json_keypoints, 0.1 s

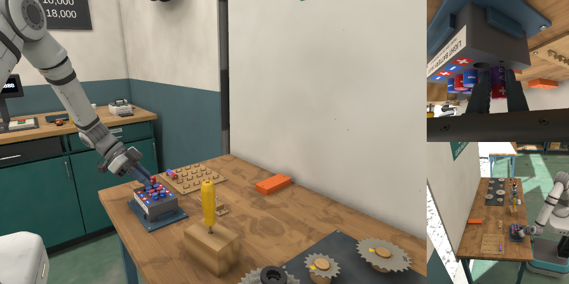R 440 334 78, 60 -42 -68, 58 81 1, 17. Camera 319 -433 446, 39 87 -31, 91 -42 -3
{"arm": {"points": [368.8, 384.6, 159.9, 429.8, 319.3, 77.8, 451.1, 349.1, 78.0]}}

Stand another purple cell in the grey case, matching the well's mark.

{"arm": {"points": [368.9, 384.7, 157.8, 434.7, 326.1, 75.6, 446.3, 342.4, 75.8]}}
